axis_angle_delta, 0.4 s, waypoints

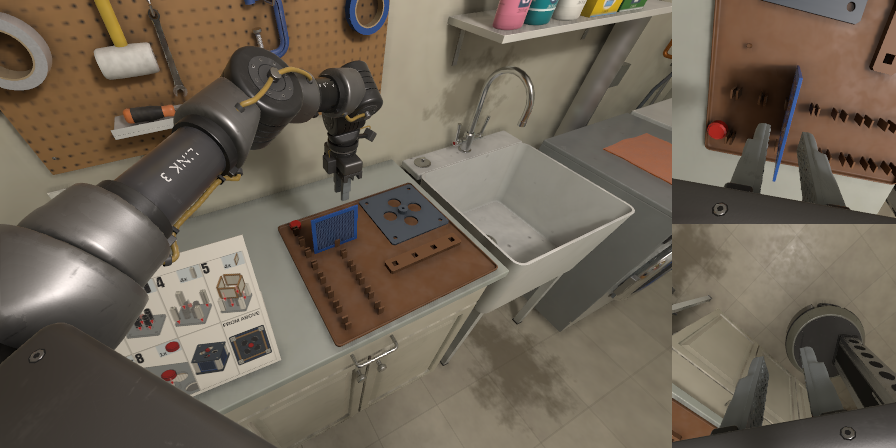R 340 -392 1197, 0 0 -100, -94 -33 0, 30. L 690 276 1073, 0 1 -100, -63 -77 0, 26. Base. Head 25 46. Camera 124 32 1590, 63 29 -72, 42 -91 0

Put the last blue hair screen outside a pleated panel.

right position: 0.0 0.1 0.0; rotation: -0.98 -0.22 -0.01 0.1
left position: -1.8 0.8 -5.7; rotation: -0.95 0.13 -0.28 0.1
base: 0.0 0.0 0.0
head: -0.1 0.1
